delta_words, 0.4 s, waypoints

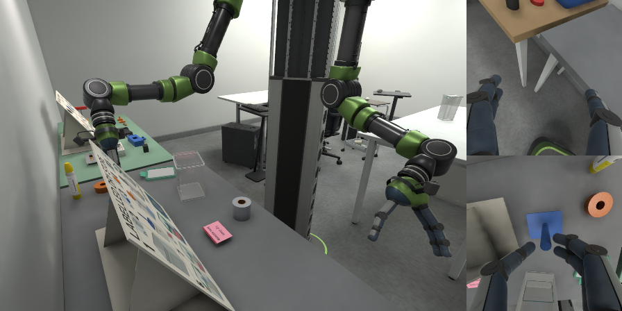R -367 334 666, 0 100 0, -51 0 86, 27, tips 0 -23 146, 12 22 146, -12 22 146. L 393 400 428, -22 72 -66, -97 -15 16, 126, tips 0 75 145, 12 -74 147, -12 -74 147. Base. Camera 457, 0 39 92, 100 1 0

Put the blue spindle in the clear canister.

R down 10 tipaway 0 open 1t500500500i500500500m500500500 L right 0 tipaway 0 B500500501
